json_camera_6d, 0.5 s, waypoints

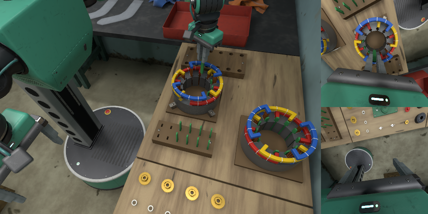R -241 117 399, 9 58 81, -32 79 -52, 110. L 151 -178 729, 9 59 80, -62 -60 51, 12. Base. Camera 729, -9 -58 -81
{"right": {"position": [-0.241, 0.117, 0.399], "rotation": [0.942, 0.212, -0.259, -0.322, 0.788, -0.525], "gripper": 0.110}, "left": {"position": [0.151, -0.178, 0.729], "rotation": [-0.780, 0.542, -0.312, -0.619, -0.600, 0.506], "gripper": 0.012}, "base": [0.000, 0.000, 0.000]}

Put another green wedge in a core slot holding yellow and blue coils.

{"right": {"position": [-0.241, 0.117, 0.399], "rotation": [0.942, 0.211, -0.260, -0.322, 0.787, -0.526], "gripper": 0.110}, "left": {"position": [0.181, -0.171, 0.788], "rotation": [-0.742, 0.578, -0.340, -0.665, -0.569, 0.484], "gripper": 0.007}, "base": [0.000, 0.000, 0.000]}
